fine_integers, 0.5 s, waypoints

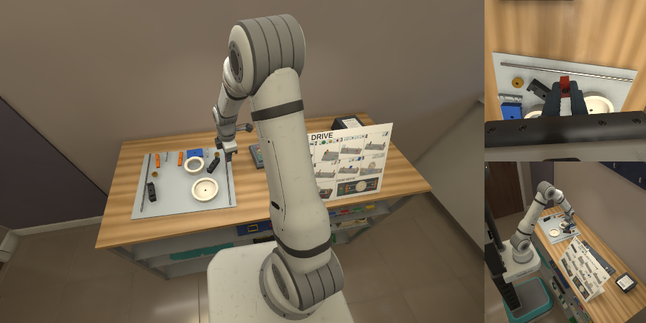R 536 116 118, 0 1 -100, -98 -20 0, 13. Base. Head -9 52. Camera -2 139 763, 61 -9 -78, -15 -99 0
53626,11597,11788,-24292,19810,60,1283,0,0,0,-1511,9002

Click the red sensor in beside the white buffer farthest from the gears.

56810,-7176,11807,-23897,20382,55,0,21,3,-2,-1539,8992
